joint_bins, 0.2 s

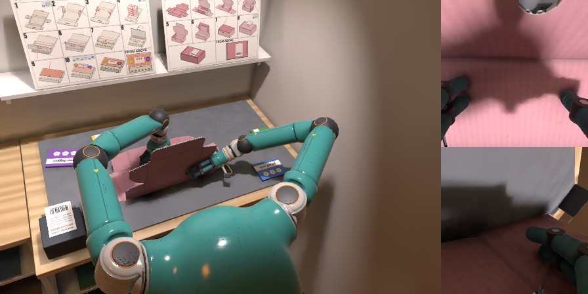R joints 114 86 -112 115 -1 28 36, 464 -118 43, 8 87 -49, -55 45 71, 33, tips 0 -23 143, 12 20 143, -12 34 146. L joints 119 31 -84 70 -83 84 -26, 568 -19 27, 0 1 -100, 1 -100 -1, 100, tips 0 59 145, 12 -58 146, -12 -58 147. Torso joints 371. Base. Camera -293 276 1024, 60 -40 -69, -44 -89 13

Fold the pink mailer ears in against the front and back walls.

123 131 133 133 129 121 119 72 128 127 128 128 130 128 128 130 128 128 128 128 128 128 128 128 171 128 128 128 128 128 128 128 128 128 128 128 128 128
